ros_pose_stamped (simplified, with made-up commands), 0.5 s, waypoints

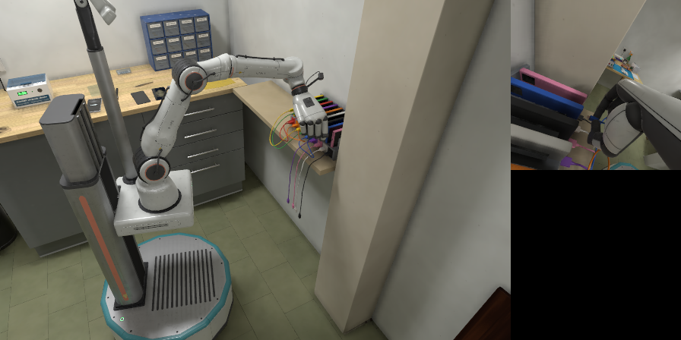R 716 30 986, 17 -5 -98, 14 -99 8, 0, tips 24 54 153, 26 76 156, 9 64 89, -15 60 80, -31 59 73. Base. Camera 271 -1059 1728, 13 78 -61, 98 -18 -1
pose: {position: {x: 0.7159, y: 0.0301, z: 0.9861}, orientation: {x: 0.993, y: 0.075, z: 0.083, w: 0.034}}
gripper: {position: 0.0000}
thumb: {thumb_x: 0.0242, thumb_y: 0.0539, thumb_z: 0.1533}
index: {index_x: 0.0264, index_y: 0.0761, index_z: 0.1557}
middle: {middle_x: 0.0093, middle_y: 0.0639, middle_z: 0.0889}
ring: {ring_x: -0.0146, ring_y: 0.0602, ring_z: 0.0801}
little: {little_x: -0.0311, little_y: 0.0593, little_z: 0.0728}
base: {forward: 0.0000, left: 0.0000, turn_left: 0.000}

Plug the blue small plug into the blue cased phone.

pose: {position: {x: 0.7276, y: 0.0335, z: 0.9805}, orientation: {x: 0.992, y: 0.083, z: 0.086, w: 0.047}}
thumb: {thumb_x: 0.0274, thumb_y: 0.0717, thumb_z: 0.1440}
index: {index_x: 0.0302, index_y: 0.0586, index_z: 0.1447}
middle: {middle_x: 0.0093, middle_y: 0.0639, middle_z: 0.0888}
ring: {ring_x: -0.0148, ring_y: 0.0606, ring_z: 0.0798}
little: {little_x: -0.0303, little_y: 0.0588, little_z: 0.0732}
base: {forward: 0.0000, left: 0.0001, turn_left: 0.000}
